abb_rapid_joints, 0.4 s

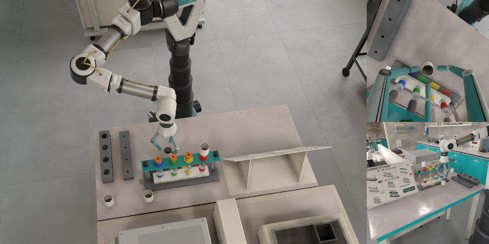R joints 83 64 -103 120 77 -75 -17, 482 -301 107, 0 0 -100, 25 97 0, 56, tips 0 -34 199, 30 17 200, -30 17 199. Torso joints 490. Base. Camera 1296 -630 1624, -50 25 -83, 44 90 1
MoveAbsJ [83.4,63.8,-103.2,120.2,76.9,-75.4,-16.7], vmax, fine, tool0;
g_MoveTo 55.7;
Set_thumb [0.0,-34.0,199.3];
Set_index [29.6,17.5,199.8];
Set_middle [-29.6,17.4,199.5];
Set_torso [489.9];
Set_base [0.0,0.0,0.0];

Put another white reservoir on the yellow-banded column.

MoveAbsJ [79.7,62.5,-104.4,117.8,73.6,-72.0,-16.6], vmax, fine, tool0;
g_MoveTo 55.9;
Set_thumb [0.0,-34.2,199.3];
Set_index [29.8,17.6,199.8];
Set_middle [-29.8,17.6,199.5];
